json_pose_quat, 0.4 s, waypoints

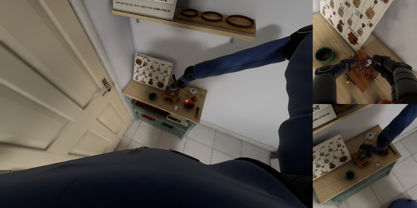R 789 -60 176, 57 17 -80, 44 -89 13, 48, tips 0 -36 176, 15 30 177, -15 37 178. Base. Camera 126 3 929, 51 7 -86, 13 -99 0
{"arm": {"position": [0.789, -0.060, 0.176], "rotation": [0.011, -0.919, -0.237, -0.314], "gripper": 0.048, "thumb": [0.000, -0.036, 0.176], "index": [0.015, 0.030, 0.177], "middle": [-0.015, 0.037, 0.178]}, "base": [0.000, 0.000, 0.000]}

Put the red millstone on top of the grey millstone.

{"arm": {"position": [0.790, -0.060, 0.134], "rotation": [0.012, -0.919, -0.237, -0.315], "gripper": 0.033, "thumb": [0.000, -0.030, 0.175], "middle": [-0.015, 0.029, 0.177]}}
